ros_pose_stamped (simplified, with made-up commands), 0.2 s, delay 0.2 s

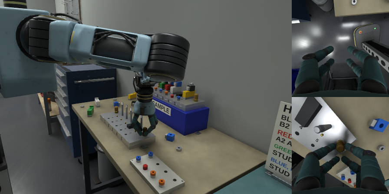R 399 -207 910, 0 0 -100, 60 -80 0, 19, tips 18 -18 130, 19 18 130, -19 10 128, -19 -9 128. L 246 450 1030, 0 0 -100, -25 -97 0, 32, tips 19 24 131, 19 -24 131, -19 -24 131, -19 24 131. Base. Camera -93 -752 1288, 64 71 -30, 74 -67 2
right_pose: {position: {x: 0.3986, y: -0.2067, z: 0.9101}, orientation: {x: 0.948, y: 0.317, z: 0.001, w: 0.001}}
right_gripper: {position: 0.0194}
right_thumb: {thumb_x: 0.0182, thumb_y: -0.0179, thumb_z: 0.1304}
right_index: {index_x: 0.0186, index_y: 0.0177, index_z: 0.1305}
right_middle: {middle_x: -0.0186, middle_y: 0.0096, middle_z: 0.1280}
right_ring: {ring_x: -0.0186, ring_y: -0.0093, ring_z: 0.1280}
left_pose: {position: {x: 0.2462, y: 0.4502, z: 1.0300}, orientation: {x: -0.992, y: 0.127, z: 0.000, w: 0.000}}
left_gripper: {position: 0.0319}
left_thumb: {thumb_x: 0.0185, thumb_y: 0.0243, thumb_z: 0.1312}
left_index: {index_x: 0.0186, index_y: -0.0237, index_z: 0.1311}
left_middle: {middle_x: -0.0186, middle_y: -0.0238, middle_z: 0.1312}
left_ring: {ring_x: -0.0186, ring_y: 0.0238, ring_z: 0.1312}
base: {forward: 0.0000, left: 0.0000, turn_left: 0.000}

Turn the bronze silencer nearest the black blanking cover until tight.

right_pose: {position: {x: 0.4164, y: -0.2144, z: 0.9105}, orientation: {x: 0.648, y: 0.762, z: 0.001, w: -0.001}}
right_gripper: {position: 0.0210}
right_thumb: {thumb_x: 0.0182, thumb_y: -0.0181, thumb_z: 0.1308}
right_index: {index_x: 0.0186, index_y: 0.0186, index_z: 0.1314}
right_middle: {middle_x: -0.0186, middle_y: 0.0160, middle_z: 0.1300}
right_ring: {ring_x: -0.0186, ring_y: -0.0156, ring_z: 0.1301}
left_pose: {position: {x: 0.2464, y: 0.4500, z: 1.0300}, orientation: {x: -0.992, y: 0.127, z: 0.000, w: 0.000}}
left_thumb: {thumb_x: 0.0185, thumb_y: 0.0244, thumb_z: 0.1311}
left_index: {index_x: 0.0186, index_y: -0.0235, index_z: 0.1313}
left_middle: {middle_x: -0.0186, middle_y: -0.0241, middle_z: 0.1312}
left_ring: {ring_x: -0.0186, ring_y: 0.0241, ring_z: 0.1313}
base: {forward: 0.0000, left: -0.0002, turn_left: 0.000}
